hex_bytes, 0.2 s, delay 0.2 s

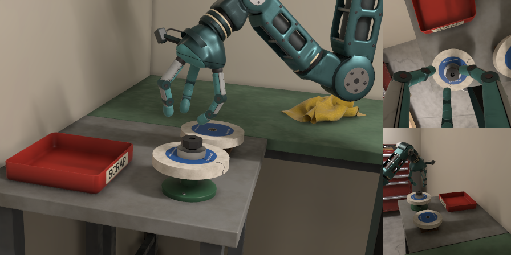R 5 268 929, -20 98 -3, 82 18 53, 55, tips 0 -36 152, 31 18 153, -31 18 152. Base. Camera 434, 2 31 95, 100 -6 0

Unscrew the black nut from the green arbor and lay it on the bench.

7EA8278C072C7A88389F8800800800800800800800800800800800800
